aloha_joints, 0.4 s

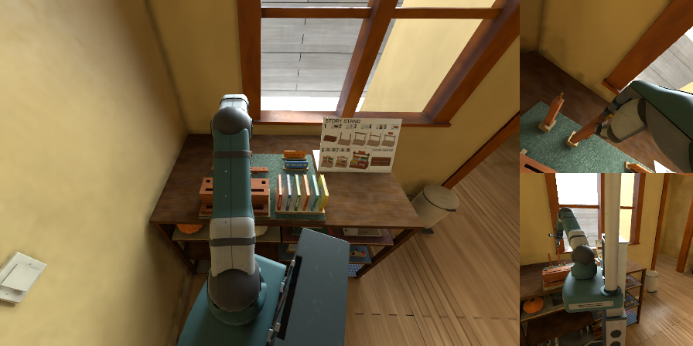R joints 67 49 68 24 10, 364 -674 245, 11 0 -99, 26 -97 3, 5, tips 15 31 124, 16 59 125, 7 44 63. Torso joints 736. Base. Head -70 47. Camera -32 97 843, 23 -64 -73, -94 -34 0
[1.175, 0.849, 1.180, 0.427, 0.166, 0.05, 0.015, 0.031, 0.124, 0.016, 0.059, 0.125, 0.007, 0.044, 0.063, 0.736, 0.000, 0.000, 0.000, -1.220, 0.820]

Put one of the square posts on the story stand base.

[1.125, 0.534, 1.714, 0.094, 0.269, 0.00, 0.017, 0.050, 0.118, 0.019, 0.041, 0.118, 0.007, 0.044, 0.063, 0.736, 0.000, 0.000, 0.000, -1.220, 0.820]
